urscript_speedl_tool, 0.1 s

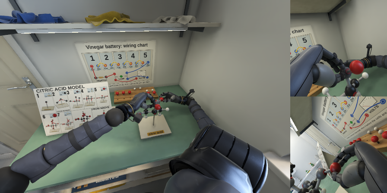R 127 447 534, -82 -7 -57, -55 -15 82, 19, tips 14 31 124, 24 65 125, 5 64 125, -10 43 57, -22 42 51. L 39 360 392, 64 67 38, -22 63 -74, 5, tips 15 -37 125, 24 -57 126, 6 -57 125, -10 -40 66, -22 -39 60. Base. Head -42 38. Camera 582, 0 62 78, 100 0 0

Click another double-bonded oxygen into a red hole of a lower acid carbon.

speedl(in_tool([-0.003, 0.002, 0.010, 0.00, 0.00, 0.00]), a=5) # right
rq_move(245) # right
set_thumb([0.000, 0.000, 0.000]) # right
set_index([0.000, 0.000, 0.000]) # right
set_middle([0.000, 0.000, 0.000]) # right
set_ring([0.000, 0.000, 0.000]) # right
set_little([0.000, 0.000, 0.000]) # right
speedl(in_tool([0.000, 0.000, 0.000, 0.00, 0.00, 0.00]), a=5) # left
rq_move(245) # left
set_thumb([0.000, 0.000, 0.000]) # left
set_index([0.000, 0.000, 0.000]) # left
set_middle([0.000, 0.000, 0.000]) # left
set_ring([0.000, 0.000, 0.000]) # left
set_little([0.000, 0.000, 0.000]) # left
set_base([0.000, 0.000, 0.00])
set_head([0.00, 0.00])
